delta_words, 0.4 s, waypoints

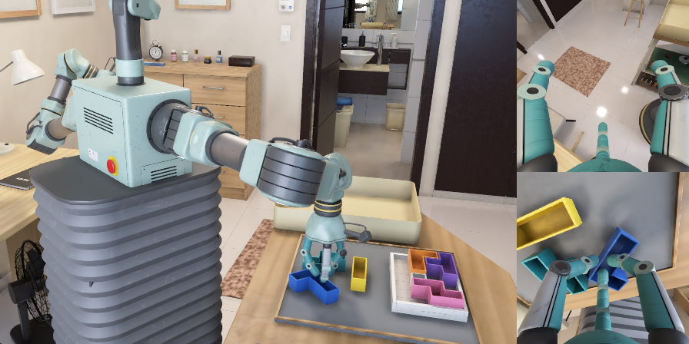R 158 601 993, 0 100 -1, -88 0 -47, 16, tips 0 -16 147, 14 8 147, -14 8 147. L -445 384 1798, 79 56 26, 51 -35 -79, 142, tips 0 82 147, 71 -41 147, -71 -41 147. Base. Camera 655, 1 34 94, 100 -2 0

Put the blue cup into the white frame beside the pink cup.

R down 13 near 1 open 1i500500501m500501500 L right 0 tipaway 0 B500500500
